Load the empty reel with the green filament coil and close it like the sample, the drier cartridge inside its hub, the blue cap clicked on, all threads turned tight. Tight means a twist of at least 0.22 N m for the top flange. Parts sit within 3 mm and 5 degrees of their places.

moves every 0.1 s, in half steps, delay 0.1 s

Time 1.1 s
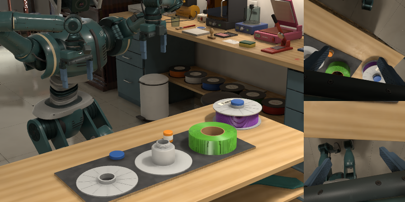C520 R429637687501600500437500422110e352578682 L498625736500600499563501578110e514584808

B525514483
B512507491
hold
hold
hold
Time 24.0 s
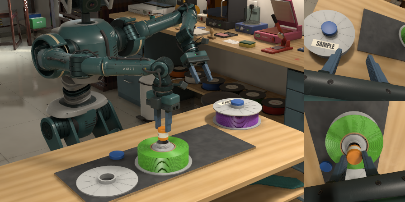C520 R504666646500600500575500433034e434616674 L547657747535573441419492442056e535607853

R498524499
R500532500
R500536500e499508498
R500534500e501510498
R500526500e501510498
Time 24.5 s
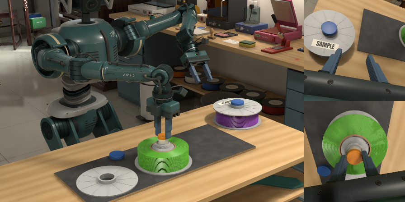C520 R503674646499600500575500433034e434619673 L547657747535573441419492442056e535607853

R500516500
R500506500
hold
hold
R500500500500500500510
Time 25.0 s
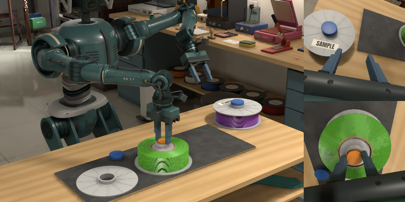C520 R503677646500600500575500433034e433620673 L547657747535573441419492442056e535607853

hold
hold
hold
R498494499500498500536
R497482497
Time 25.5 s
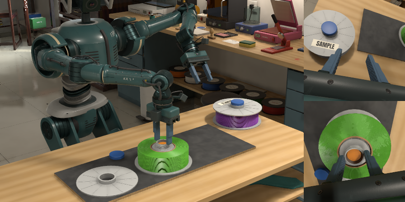C520 R503677646500600500575500433048e433620673 L547657747535573441419492442056e535607853

R488480490500494500500
R474488482502486501500
R458498472502476501500
R444500462500468500500
R438500456500466500500
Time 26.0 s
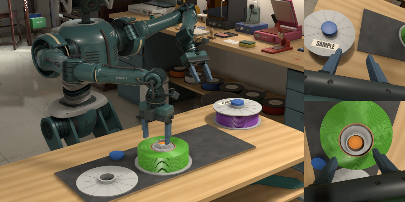C520 R496674641500600500583500445080e428619669 L547657747535573441419492442056e535607853

R436500455500464500500
R436502455500464500500
R438500456502464501500e453496483
R438500456501464502500e456494488
R436500455500464500500e454498485
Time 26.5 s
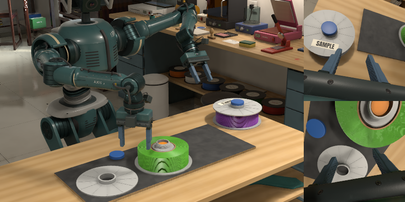C520 R479674629500600500597500476080e413619663 L547657747535573441419492442056e535607853

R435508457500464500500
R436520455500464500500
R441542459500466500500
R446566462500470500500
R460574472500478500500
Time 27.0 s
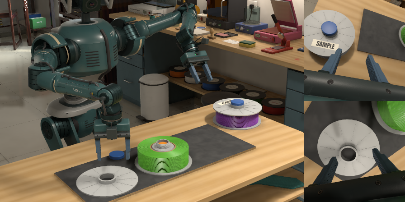C520 R462681617500600500600500509080e401621660 L547657747535573441419492442056e535606853

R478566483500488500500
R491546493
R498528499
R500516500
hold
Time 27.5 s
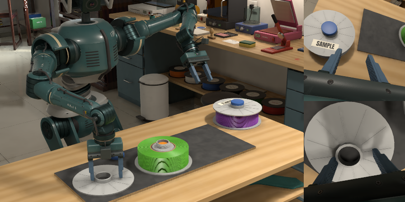C520 R457694614500600500599500517080e398628660 L547657747535573441419492442056e535606853

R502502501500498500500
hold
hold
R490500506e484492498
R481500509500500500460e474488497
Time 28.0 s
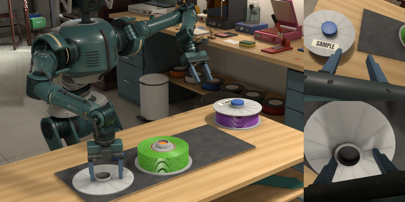C520 R457695614500600500598500518080e398629660 L547657747535573441419492442056e535606853

R483500508500502500460
R495500503500500500460
R500500500500500500460
R502500501500500500460
R500500500500500500490
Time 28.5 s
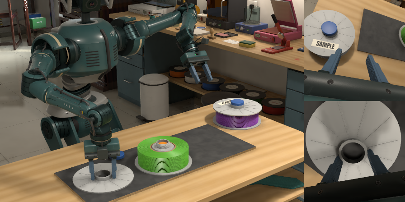C520 R454695615500600500599500517058e395627659 L547657747535573441419492442056e535606853

R498498499500500500490
R500484500500500500490
R504466501
R514440508500496500500
R528422518500492500500
R548420530500486500500
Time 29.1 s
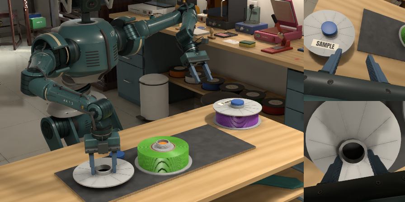C520 R455688616500600499598500518057e394625659 L547657747535573441419492442056e535606853

R562436538500482500500
R574458546500478500500
R580480549502476501500e561488513
R583492552500476500500e564490516
R581498552500476500500e567496519
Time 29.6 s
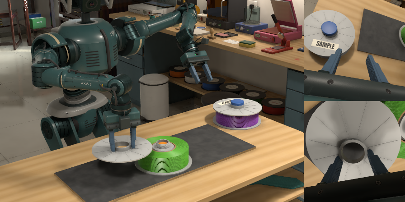C520 R473673627500600500593500536057e406619661 L547657747535573441419492442056e535606853

R583500552500474500500e572498524
R583500552500476500500
R578500549500478500500
R571500545500480500500
R552498531499484498500
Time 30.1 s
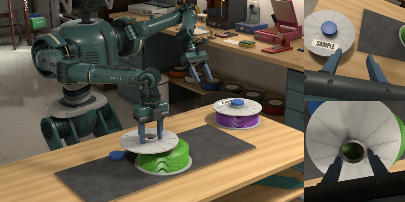C520 R495673641499600500583501556057e426619668 L547657747535573441419492442056e535607853

R532498519499490498500
R514500508
R505500504
hold
hold
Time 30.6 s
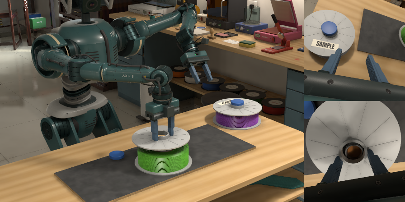C520 R503673646500600499578500562057e433620672 L547657747535573441419492442056e535607853

R507498490
R512498480
R510500486
hold
hold
